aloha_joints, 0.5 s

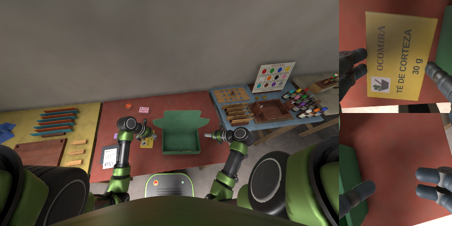R joints 32 -18 124 45 -104 70, 387 -297 114, 34 -5 -94, -12 -99 1, 47, tips 0 -32 129, 12 31 130, -12 31 130. L joints -4 -12 122 40 -104 100, 382 138 114, 6 3 -100, -8 -100 -3, 75, tips 0 48 145, 12 -44 147, -12 -44 147. Torso joints 670. Base. Camera 100 -2 881, 52 -1 -85, -2 -100 0
[-0.063, -0.206, 2.126, 0.691, -1.811, 1.742, 0.59, 0.000, 0.048, 0.145, 0.012, -0.044, 0.147, -0.012, -0.044, 0.147, 0.551, -0.311, 2.169, 0.789, -1.807, 1.220, 0.37, 0.000, -0.032, 0.129, 0.012, 0.031, 0.130, -0.012, 0.031, 0.130, 0.670, 0.000, 0.000, 0.000]

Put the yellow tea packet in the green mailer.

[-0.492, -0.176, 2.116, 0.579, -1.568, 2.101, 0.48, 0.000, 0.038, 0.145, 0.012, -0.037, 0.147, -0.012, -0.036, 0.147, 0.552, -0.310, 2.168, 0.789, -1.807, 1.220, 0.37, 0.000, -0.033, 0.129, 0.012, 0.031, 0.130, -0.012, 0.031, 0.130, 0.670, 0.000, 0.000, 0.000]
